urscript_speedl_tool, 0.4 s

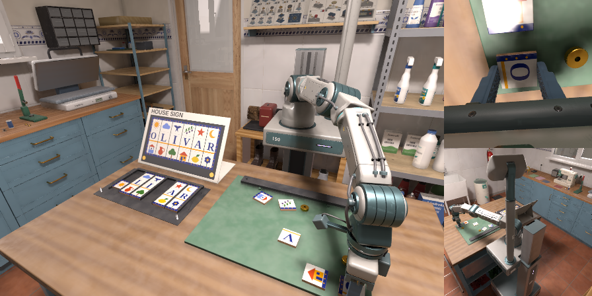R 268 509 344, 0 100 0, 50 0 87, 49. Base. Camera 531, -1 43 90, 100 3 0

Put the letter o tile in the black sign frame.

speedl(in_tool([0.001, 0.001, -0.030, 0.00, 0.00, 0.00]), a=5)
rq_move(165)
set_base([0.000, 0.000, 0.000])
